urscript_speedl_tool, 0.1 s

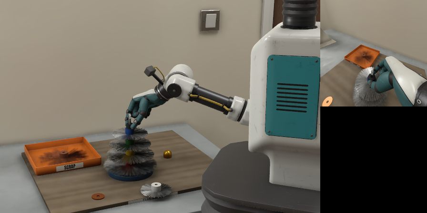R -91 530 1531, -44 85 -30, -56 0 83, 9, tips 15 31 124, 15 64 125, 7 45 62, -10 43 56, -22 42 51. Base. Camera 1468, 0 29 96, 100 0 0

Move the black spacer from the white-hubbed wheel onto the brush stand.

speedl(in_tool([0.000, 0.000, 0.000, 0.00, 0.00, 0.00]), a=5)
rq_move(255)
set_thumb([0.001, -0.036, 0.009])
set_index([0.001, 0.035, 0.009])
set_middle([0.000, 0.000, 0.000])
set_ring([0.000, 0.000, 0.000])
set_little([0.000, 0.000, 0.000])
set_base([0.000, 0.000, 0.00])
